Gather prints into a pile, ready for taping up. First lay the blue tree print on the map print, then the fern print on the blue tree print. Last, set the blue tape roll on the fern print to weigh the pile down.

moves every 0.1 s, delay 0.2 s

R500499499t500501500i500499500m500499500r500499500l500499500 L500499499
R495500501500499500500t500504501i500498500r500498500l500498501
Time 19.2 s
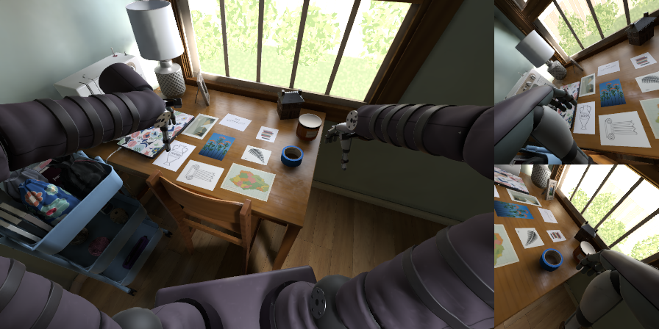C550 R582632373500600500487500599115t515476637i521609641m504609641r487610636l472611618e577535266 L440611376500600500513500401114t515524637i521391641m504391641r487390636l472389618e424535260

R487502505500497500500t500511503i500494501m500497500
R473505513500493500500t500500501i500499500m500498500l500499501
R459509521500490500500l501500500
R446512528501487500500l501500500
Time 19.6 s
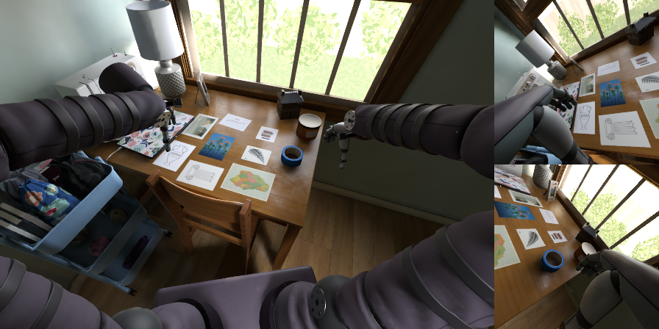C550 R577633376500600500482500598111t515481639i521606641m504607641r487608636l472609619e577536268 L440611376500600500513500401114t515524637i521391641m504391641r487390636l472389618e424535261

R437514532501485500500l500501500
R432514533501483500500
R430515534501483500500l500501500
R430515535501483500500
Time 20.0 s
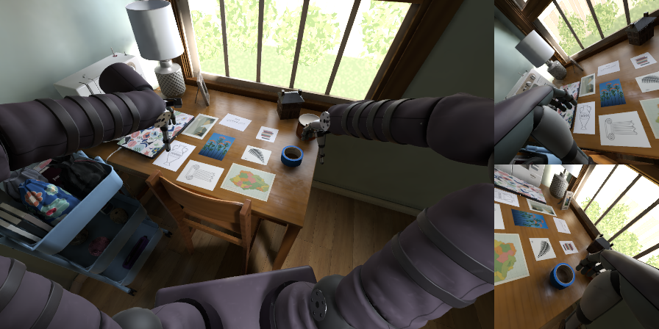C550 R559637386500600500467500594115t515477638i521607641m504607641r487608636l472609619e576538281 L440611376500600500513500401114t515524637i521391641m504391640r487390636l472389618e424535261

R430515535501483500500
R430515535501483500500
R430515535501483500500
R430515535501483500500
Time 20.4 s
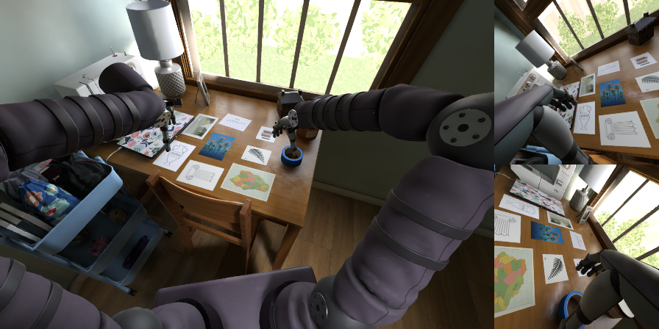C550 R535643398501600500449500586115t515477638i521607641m504607641r487608636l472608620e572544299 L440611376500600500513500401114t515524637i521391641m504391641r487390636l472389618e424535260

R431516535501483500500
R431517535501483500500
R432519534501482500500
R433520533501482500500
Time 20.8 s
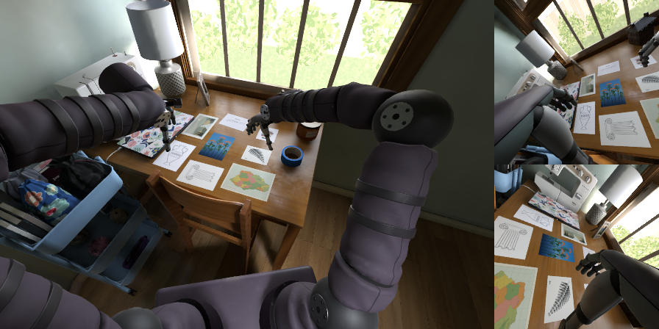C550 R508649413501600501430500572115t515477638i521607641m504607641r487608636l472608620e565554317 L440611376500600500513500401114t515524637i521391641m504391641r487390636l472389618e424535260

R435522533501483500500
R438523531501486501500
R441525530501489501500
R445526528501492501500
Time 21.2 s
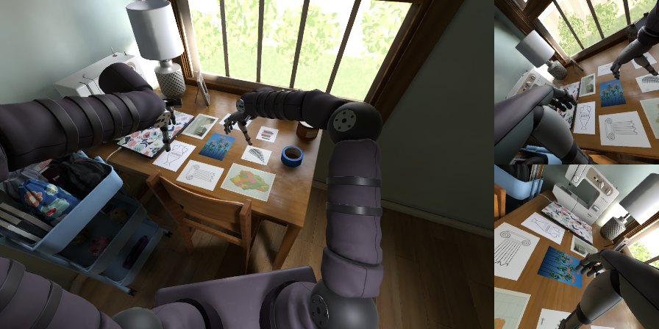C550 R489656423501600501419501558115t515477638i521607641m504607641r487608636l472608620e554572333 L440611376500600500513500401114t515524637i521391641m504391641r487390636l472389618e424535260

R448527526501493500500
R457525522501494500500
R467520517
R481512511501498500500
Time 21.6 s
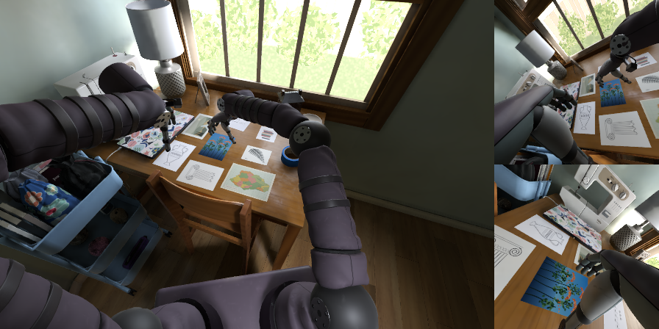C549 R466665435501600501413500550115t515477638i521607641m504607641r487608636l472608620e533590343 L436610378500600500513500401114t515524637i521391641m504391641r487390636l472389618e420534262

R491505505
hold
hold
hold
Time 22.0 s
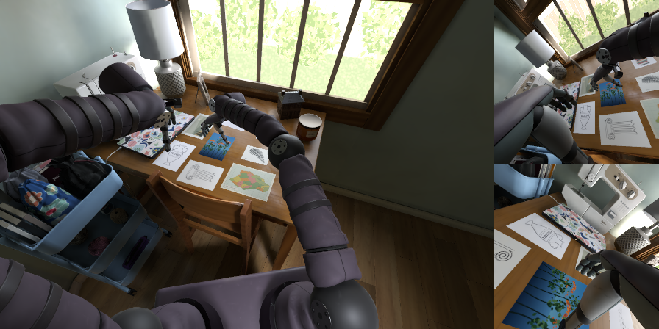C549 R462668437501600501413500549115t515477638i521607641m504607641r487608636l472608620e526598344 L436610378500600500513500401114t515524637i521391641m504391641r487390636l472389618e420534262

hold
hold
R501498498
R501498497
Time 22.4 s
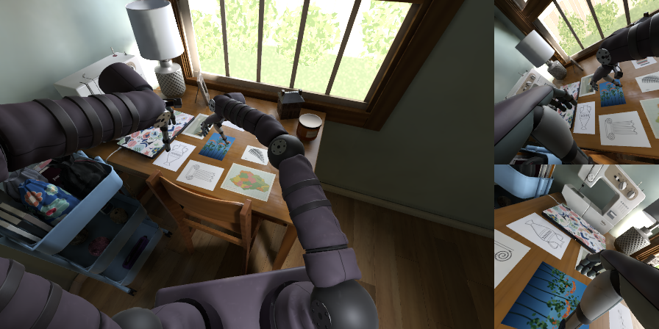C549 R462668438501600502413500549115t515477638i521607641m504607641r487608636l472608620e526598344 L436610378500600500513500401114t515524637i521391641m504391641r487390636l472389618e420534262

hold
hold
hold
R501505499500499500500
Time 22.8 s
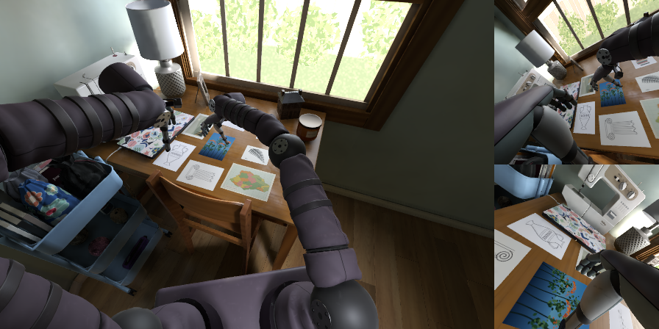C549 R462667437501600502413500549115t515477638i521607641m504607641r487608636l472608620e526597344 L436610378500600500513500401114t515524637i521391641m504391641r487390636l472389618e420534262

R500511498500498500500
R500520498500497500500
R499525497
R500523498500498501500
R500519498
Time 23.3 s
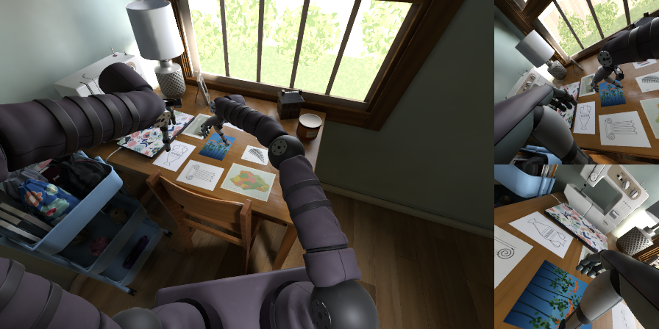C549 R462672437501600501412500547115t515477638i521607641m504607641r487608636l472608620e526601345 L436610378500600500513500401114t515524637i521391641m504391641r487390636l472389618e420534262

R500514499
R500511498
R500507498
hold
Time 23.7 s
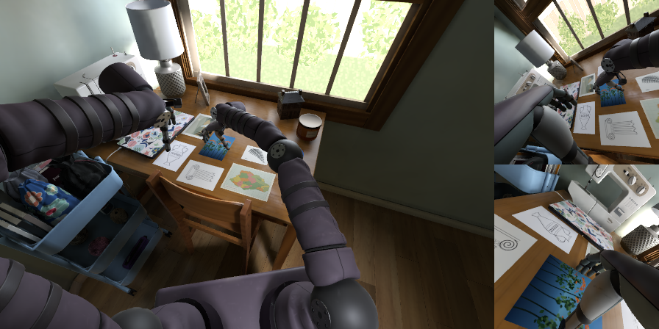C549 R462679437500600501411499546115t515477638i521607641m504606640r487608636l472608620e525605345 L436610378500600500513500401114t515524637i521391641m504391641r487390636l472389618e420534262

Rm500501501
hold
hold
R501504498m500502501
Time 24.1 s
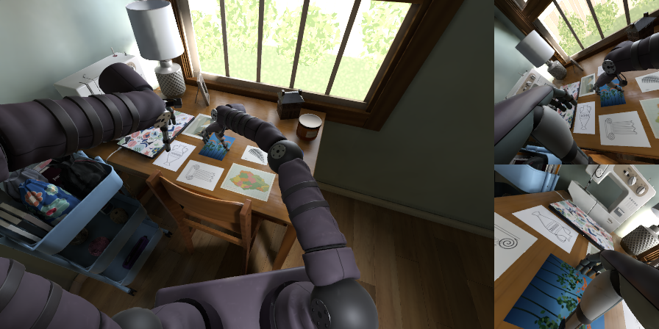C550 R465681435499600502411498545115t515477638i521607641m504606640r487608636l472608620e530606344 L440611376500600500513500401114t515524637i521391641m504391641r487390636l472389618e424535260

Rt500508502i500494500m500494501r500494500l500495501
R501505498t500515502i500488500m500487501r500488500l500488501
Ri500488500r500488500l500488500
Ri500488500m499487500r500488500
Rt500499502i500487500m500502500r500488500l500493498
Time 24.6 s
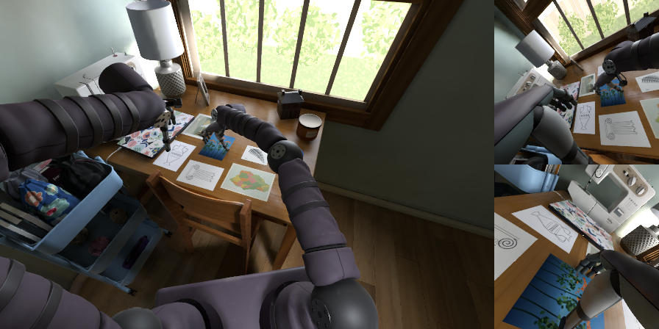C550 R465681435499600502411498545105t515483638i521601640m504603640r488600636l473598623e529606344 L440611376500600500513500401114t515524637i521391641m504391641r487390636l472389618e424535260

Rt500495500i500488500r500488500l500489500
Ri500487500r500488500l500488500
Ri500487500r500488500l500488500
Ri500487500r500488500l500488500
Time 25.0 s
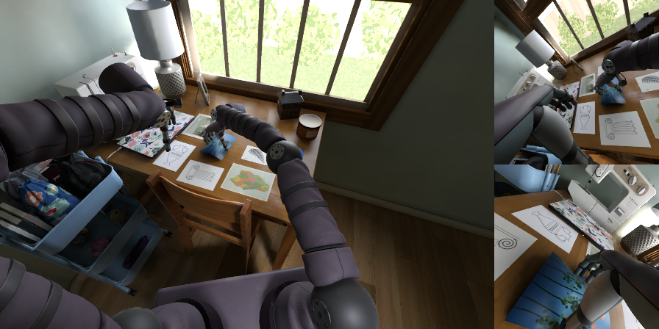C550 R465681435500600502411499545099t515482640i521591640m504601640r488585636l473586621e529606344 L440611376500600500513500401114t515524637i521391641m504391641r487390636l472389618e424535260

Ri500488500r500488500l500489500
Ri500488500r500495500l500495500
Ri500488500r500495500l500497500
Ri500489500
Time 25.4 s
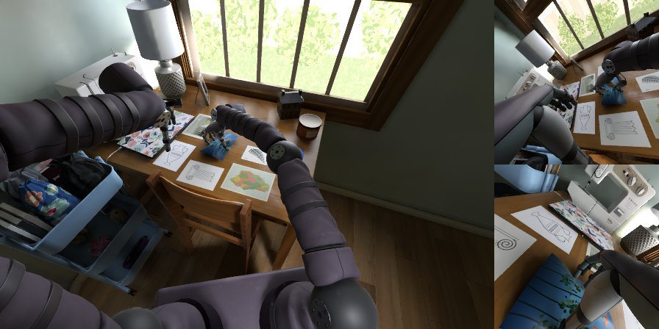C549 R461679437499600502411498546098t515480639i521582640m504603640r487571636l473572621e525605346 L436610378500600500513500401114t515524637i521391641m504391641r487390636l472389618e420534263

Ri500489500
Rt500504501i500500501m500498500r500516500l500517500
Rt500510503i500498500m500496501l500517500
Rt500515504i500496499m500495500l500513499
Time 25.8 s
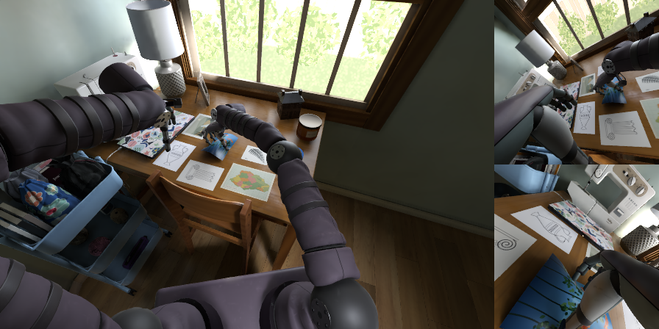C549 R461679437499600502411498546094t515480639i521574640m504603640r487568636l473571621e525605346 L436610378500600500513500401114t515524637i521391641m504391641r487390636l472389618e420534263

Rt500516503i499494499m500495500r500503500
Rt500514503
Rt500513502l500499500
Rt501512502i500496500m500496501r500498500l500498500
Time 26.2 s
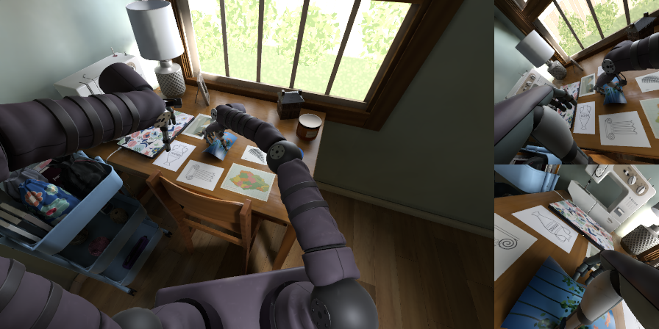C550 R465680435500600502411500545084t515486641i521572640m504598640r487584636l473586620e529606344 L440611376500600500513500401114t515524637i521391641m504391640r487390636l472389618e424535260

hold
Rt501511501m500496500r500498500l500498500
R501505498t501511501i500497500m500496500r500498500l500498500
Rt501512501m500496500l500498500
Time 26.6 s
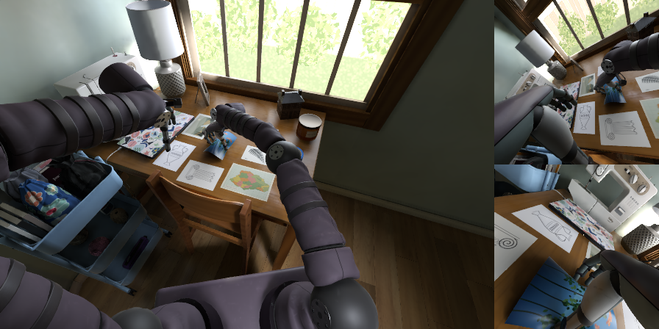C550 R465680435501600502411500545079t515490641i520569640m504597640r487582636l473585620e528606344 L440611376500600500513500401114t515524637i521391641m504391641r487390636l472389618e424535260

R500504498i500497499m500496500r500498500l500497500
Rt501511501i500496499m500496500r500497500
R500503498t501511500l500498500
Rm500498500l500498500
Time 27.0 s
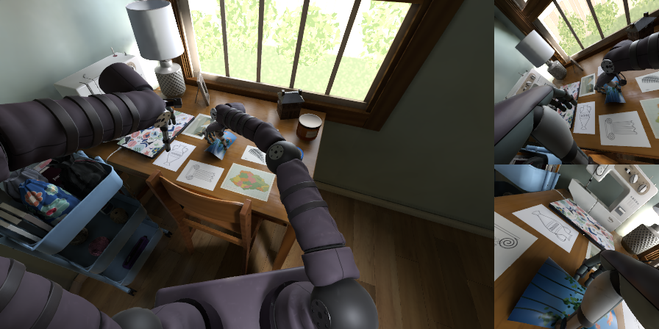C550 R465680435501600501411501545072t515493641i520567639m504593640r487580636l473582620e528606344 L440611376500600500513500401114t515524637i521391641m504391641r487390636l472389618e424535260

Rt501510500i500498500m500498500r500498500
R499502498t501509500i500497500m500497500r500497500l500497500
Rt501512500i500493500m500494500r500494500l500494500
Rt501513500i500492500m500492500r500493500l500492500
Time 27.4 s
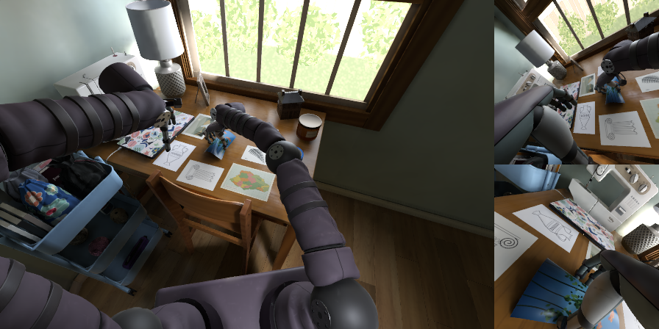C550 R465680435501600501411501545065t515498640i521564639m504590640r488577636l473580620e528606344 L440611376500600500513500401114t515524637i521391641m504391641r487390636l472389618e424535260

Rt501513499i500491499m500492500r500492500l500492500
Rt501512499i500492499m500493500r500493500l500493500
Rt500511499i500493499m500494500r500494500l500494500
Rt500510499i500494499m500494499r500494500l500495500
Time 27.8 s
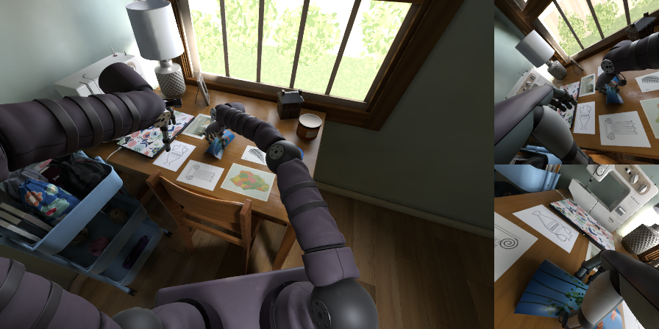C550 R465680435501600501411501545047t515507640i521556639m504582640r488569636l473571620e529606344 L440611376500600500513500401114t515524637i521391641m504391641r487390636l472389618e424535260

R500501499t500510499i500494499m500494499r500494500l500495500
R500500499t500510499i500493499m500494499r500494500l500494500
Rt500509499i499493500m500495500r500494499l500494500
Rm500495500r500494499l500494500
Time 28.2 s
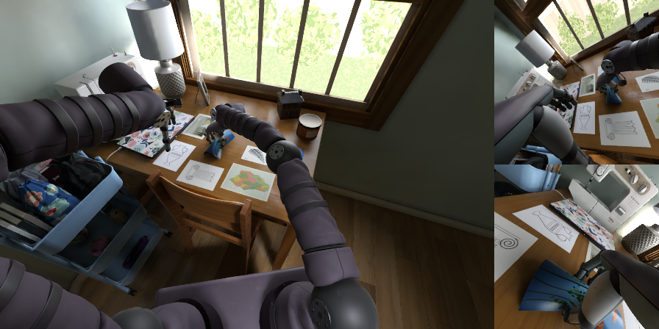C550 R465680435501600501411500545030t515516639i521549638m505574639r488561636l473564620e529606344 L440611376500600500513500401114t515524637i521391641m504391641r487390636l472389618e424535260

Rt500502500i500496501m500496501r500494500l500494500
Rt500500501r500495500l500495500
Rt500499501m499498501r500496500l500496500
Ri500498501m499497501r500496500l500496500
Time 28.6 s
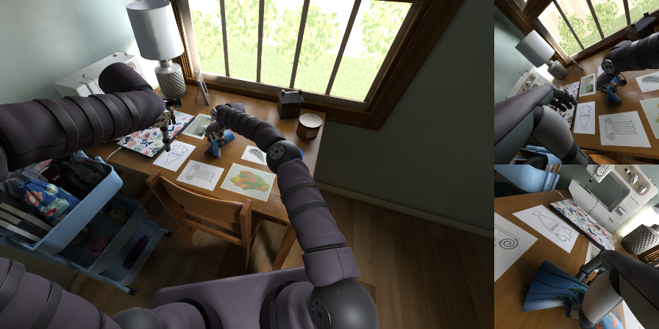C549 R462679437501600501411500546019t515521638i521543639m505568640r487553636l473556620e525605345 L436610378500600500513500401114t515524637i521391641m504391641r487390636l472389618e420534262

Rm500497500l500496500
R501498498r500497500
R501492498m500498500r500497500l500497500
R502484497500501500500r500498500
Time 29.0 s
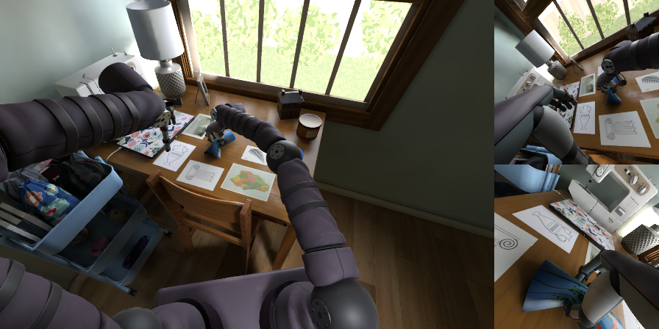C549 R462679437500600501411500546018t515521639i521542641m504565640r487549636l473552621e525604345 L436610378500600500513500401114t515524637i521391641m504391641r487390636l472389618e420534262

R505473494501504500500t500499500i501508501m500501500r500506500l500506501
R508466487501509500500t500497500i500515501m500503500r500516500l500512501e523456495
R515463480500514500500t500496500i500528502m500504500r501514500l500516500
R519467474500518500500i499521499r501510499
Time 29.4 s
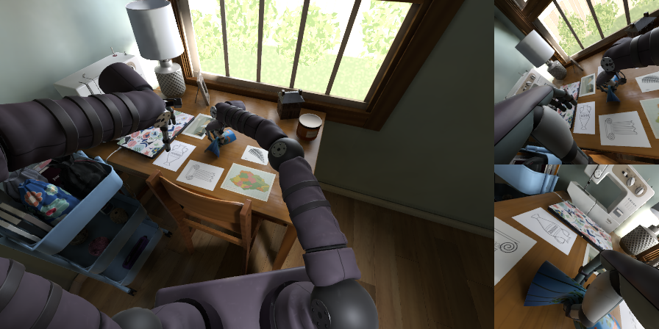C549 R462673436501600502412500548021t515520639i521545641m504564640r487551636l473553621e529596344 L436610378500600500513500401114t515524637i521391641m504391641r487390636l472389618e420534262

R522475471500524500500t500498500i500514498r500508500l500508499
R523484468500529500500i500502498l500506500
R526493466499532500500
R528497464499533500500
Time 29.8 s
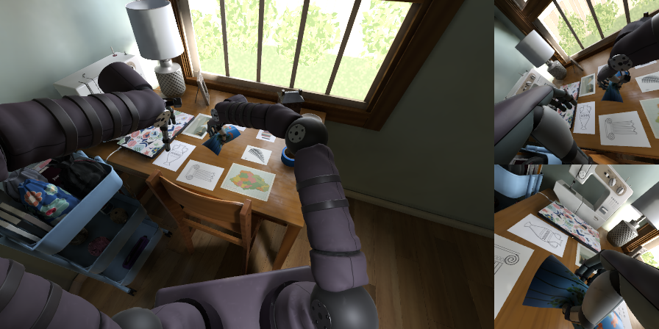C549 R468663427501600502425499566039t515515639i521570640m504568641r488566636l473568621e533572335 L436609378500600500513500401114t515524637i521391641m504391641r487390636l472389618e420534262

R530499464499533500500
R530499464500533499500t500500501
R530498464500533499500t500501501
R529498464500534499500
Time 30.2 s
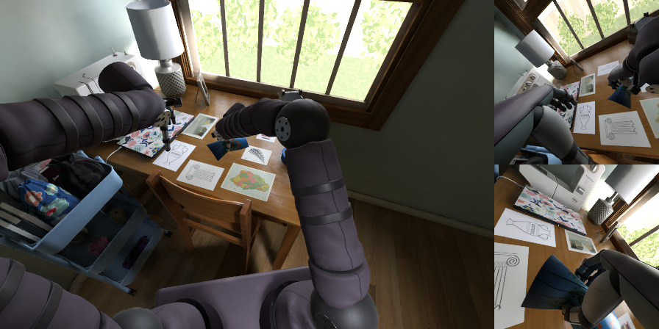C549 R477662415501600500456500590039t515515639i521569640m504568641r488569636l473571621e517555318 L436609378500600500513500401114t515524637i521391641m504391641r487390636l472389618e420534262

R529498464500534499500
R528500464500533498500
R527502464500533498500t500501499
R527505464500532498500
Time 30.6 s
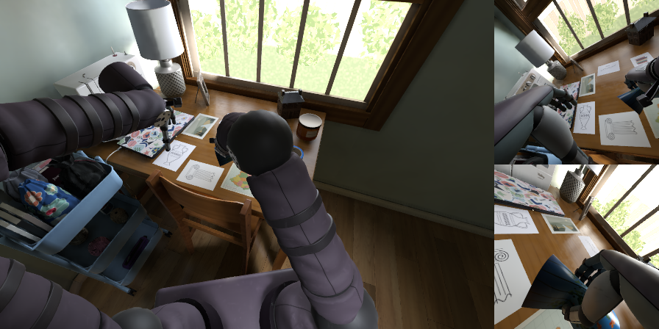C549 R487661403500600500494500600038t515515640i521569640m504568641r488569636l473571621e497553300 L436609378500600500513500401114t515524637i521391641m504391640r487390636l472389618e420534263

R527509464500529499500
R526513466500524499500
R522515471499518499500t499501500
R517513478499512499500
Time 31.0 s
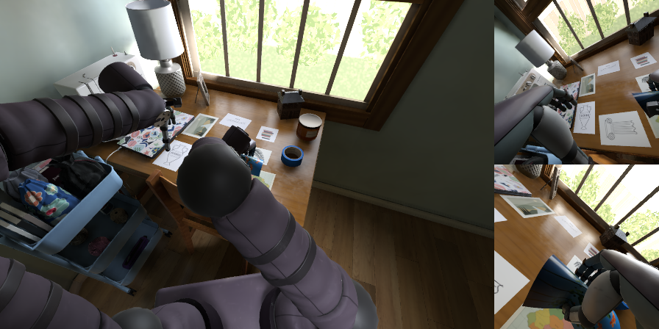C549 R496663391501600500531499595038t515516639i521569640m504568641r488569636l473571621e484557288 L436609378500600500513500401114t515524637i521391641m504391641r487390636l472389618e420534263

R510509487499507499500
hold
R501501498
hold
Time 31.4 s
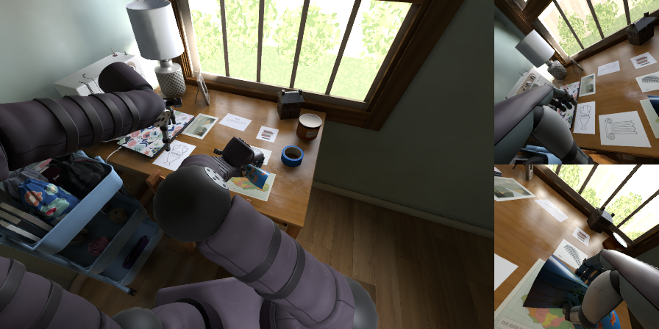C549 R501667384501600500544500590038t514516639i521569640m504568641r488569636l473571621e480560285 L436609378500600500513500401114t515524637i521391641m504391641r487390636l472389618e420534263

hold
Rt501500500
hold
hold
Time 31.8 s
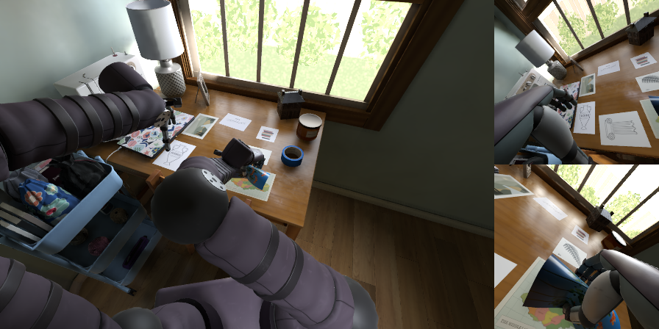C549 R501667384502600499544500590038t514516639i521569640m504568641r488569636l473571621e480560284 L436609378500600500513500401114t515524637i521391641m504391641r487390636l472389618e420534263

hold
R501505500
R501510500
R502517500500499500500
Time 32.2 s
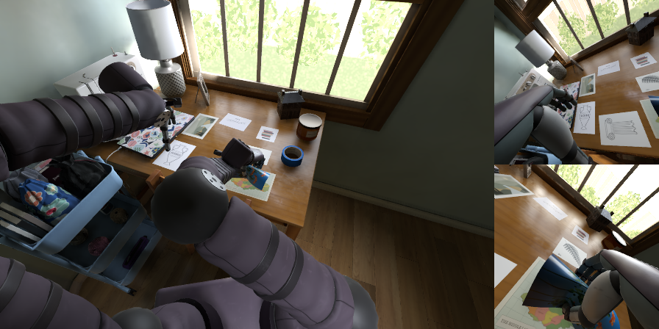C549 R501667384502600499544500590038t515516640i521569640m504568641r488569636l473571621e480560285 L436609378500600500513500401114t515524637i521391641m504391641r487390636l472389618e420534263

R501519500
R502519500
R501515500t500493500i500506500m500507500r500507500l500507500
Rt500489500i500509500m500510500r500510500l500510500
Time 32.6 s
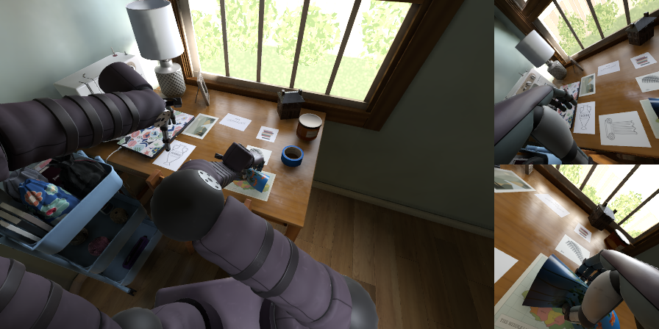C549 R501674384502600499543500590038t515516640i521569640m504568641r488569636l473571621e477564287 L436609379500600500513500401114t515524637i521391641m504391641r487390636l472389618e420534263

R500503499t499488500
Rt500495500m500504500
R501500499t500495500i500506500m500506500r500506500l500506500
Rt500492500i500510500m500510500r500510500l500510500
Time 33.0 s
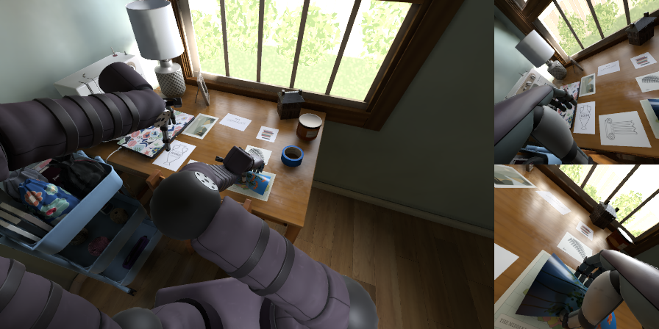C549 R501676384502600499543500590059t515504640i521578640m504578641r488578636l472581621e476566288 L436609378500600500513500401114t515524637i521391641m504391641r487390636l472389618e420534263

Rt500493500
hold
hold
hold
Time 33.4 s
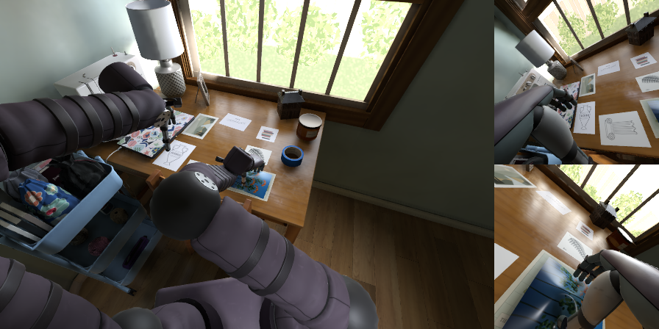C549 R502676384502600499543500590076t515497640i521587640m504587641r487588636l472590621e476566288 L436609378500600500513500401114t515524637i521391641m504391641r487390636l472389618e420534263

Rt500494500i500505500m500506500r500506500l500506500
Rt500492500i500508500m500508500r500508500l500508500
Rl500506500
Rl500503500
Rt500499500
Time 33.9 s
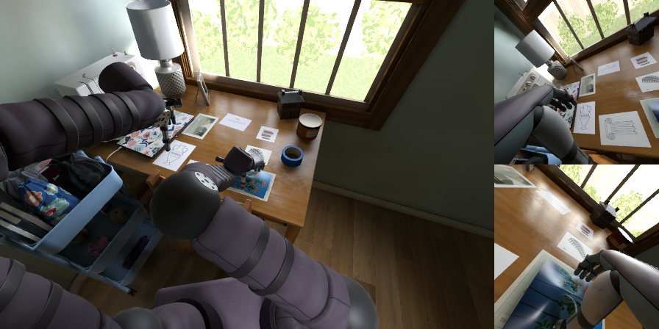C549 R502676384502600499543500590090t515490640i521595640m504594641r487595636l472598621e476566288 L436609378500600500513500401114t515524637i521391641m504391641r487390636l472389618e420534263

hold
hold
R501492500t500490499i500511500m500511500r500511500l500507500
R501484501500499500500
R502474504500495500500t500492499i500509500
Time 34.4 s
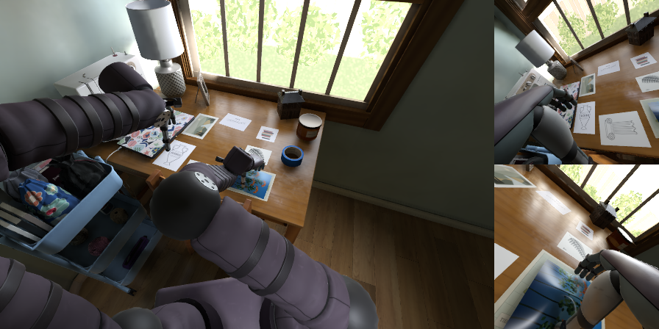C549 R502676384502600499543500590096t515486640i521598640m504597641r487598636l472601621e477566288 L436609378500600500513500401114t515524637i521391641m504391641r487390636l472389618e420534263

R503469508500489500500t500497499l500503498
R505472514500485500500
R506479518500483501500
R506487519500479501500
